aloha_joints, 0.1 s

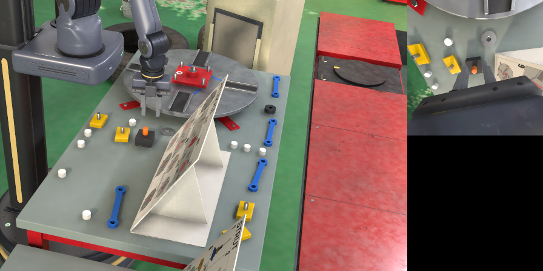R joints 33 42 110 2 28 -134, 357 -192 96, 1 1 -100, 99 17 1, 32. Torso joints 584. Base. Camera 710 -1620 1011, -11 82 -56, 98 19 9
[0.581, 0.734, 1.918, 0.028, 0.489, -2.344, 0.29, 0.584, 0.000, 0.000, 0.000]

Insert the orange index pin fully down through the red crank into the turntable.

[0.646, 0.765, 1.883, 0.013, 0.488, -2.394, 0.29, 0.585, 0.000, 0.000, 0.000]
